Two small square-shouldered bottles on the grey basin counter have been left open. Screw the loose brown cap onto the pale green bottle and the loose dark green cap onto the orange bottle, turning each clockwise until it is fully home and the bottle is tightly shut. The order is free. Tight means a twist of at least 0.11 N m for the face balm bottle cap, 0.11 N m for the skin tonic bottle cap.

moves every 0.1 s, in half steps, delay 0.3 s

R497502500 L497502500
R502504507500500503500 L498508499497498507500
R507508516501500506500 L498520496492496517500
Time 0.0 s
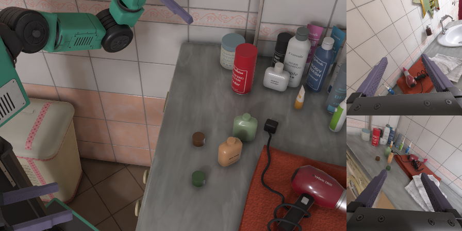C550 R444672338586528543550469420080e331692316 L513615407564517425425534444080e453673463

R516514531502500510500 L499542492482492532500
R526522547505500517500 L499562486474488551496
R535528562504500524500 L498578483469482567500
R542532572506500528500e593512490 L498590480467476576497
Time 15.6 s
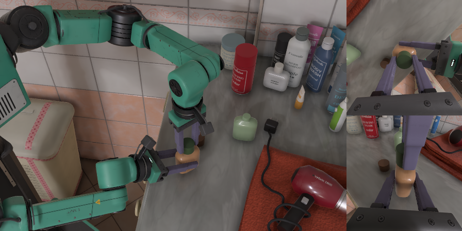C550 R505730400579542544549500413038e396687340 L502715398500600500413500450035e462664458

L496498505502604501500
L496498505501604498500
L496498505501600498500
L497498503503586500500
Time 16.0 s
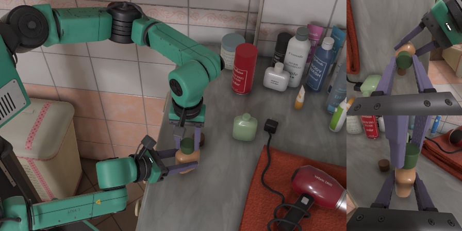C550 R505730400579542545549500413037e396687340 L502715398500600499403500523035e462662458

L497498503503568500500
R494500498 L497498503503540500500
L493496502502518501500
hold
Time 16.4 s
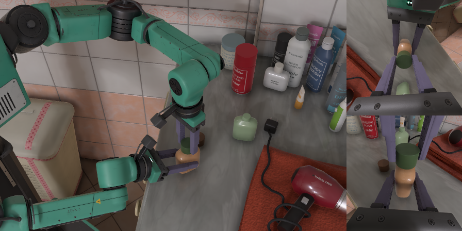C550 R505730400579542544549500413037e396687340 L502715398500600499433501574035e462661459

R494498498500498500504
R494498498500498500526
hold
hold
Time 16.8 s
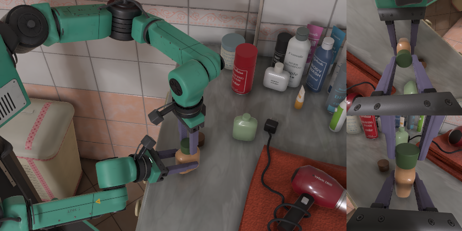C550 R505730400580542544548500412037e396687340 L503716399501600500447501585035e463661459

hold
R493498502
R485492496 L500498500
R473484489502500501500 L504498501
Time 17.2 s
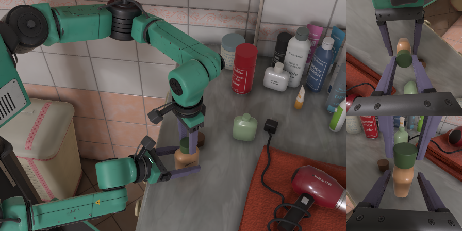C550 R505730400579542544549499413063e396687340 L502715399500600500448500585035e463661459

R455470479 L513498503
R440458469499498502503 L522498505
R431446465496498505500 L540498511
R428438468494496508507 L557498518501498498500
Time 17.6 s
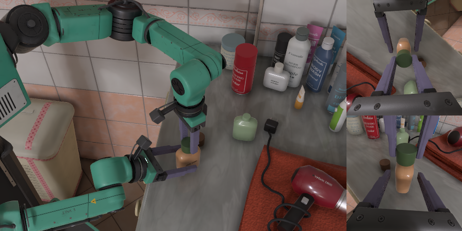C550 R501728398579542545549500413063e393689337 L503715399500600500448500585035e463661459

R432432473492492514500 L573500521
R435428481489490517505 L582502523
R437428485488488518500 L575506522
R437428485488488518504 L562512519500498497500
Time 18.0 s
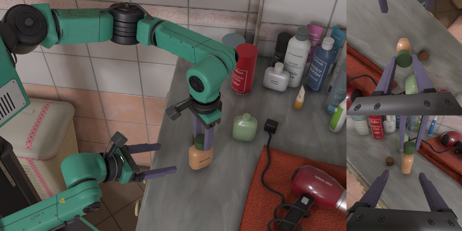C550 R487716391576547544550499414070e381695327 L514715402499600500447499585035e464661455

R442432486489488517500 L543516514
R448438489490490515500 L525516507
R459454493494492513500 L509512505
R473470496495494509500 L502506501
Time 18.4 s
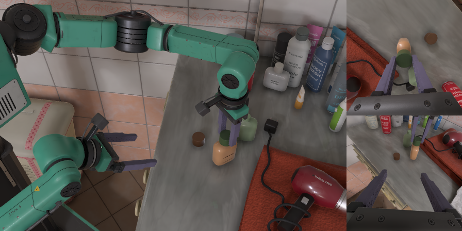C550 R475700387567560545556499418079e381690319 L529718406499600500446500584035e468661446

R484486500
hold
hold
hold
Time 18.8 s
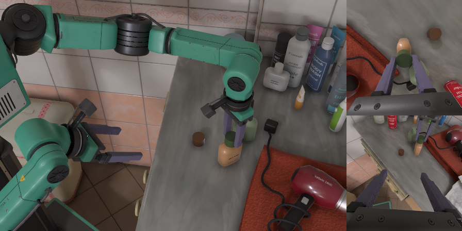C550 R468691385560567545560499420079e385685315 L532720407500600500446500584035e469661444

L497502500500500500526
hold
hold
hold
L497498500
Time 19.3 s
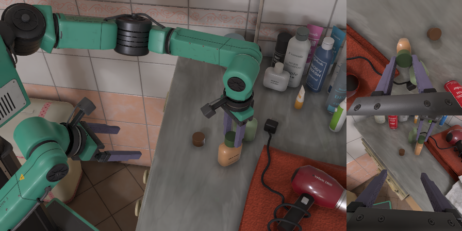C550 R468691385559567545561500420079e386685315 L532720407500600500446500584036e469661444

L497488500
L497476500500498500500
L494466501500486500500
L492462504500470500500
